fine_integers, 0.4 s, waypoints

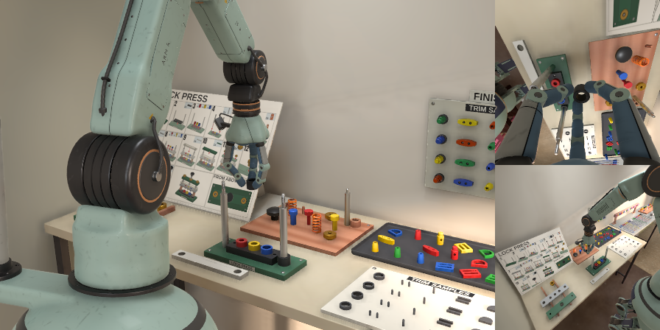R 442 -37 153, 0 0 -100, 56 -83 0, 23, tips 0 -15 147, 19 11 148, -19 11 148. Base. Camera -826 -505 610, 89 33 -30, 34 -94 -3
44221,-3696,15346,30055,9109,71,2341,0,-1543,14680,1913,1050,14783,-1878,1120,14773,0,0,0

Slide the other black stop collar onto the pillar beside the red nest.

39516,-609,20611,31421,-235,57,823,0,-1538,14683,1124,984,14545,-1140,1054,14540,-2,0,0
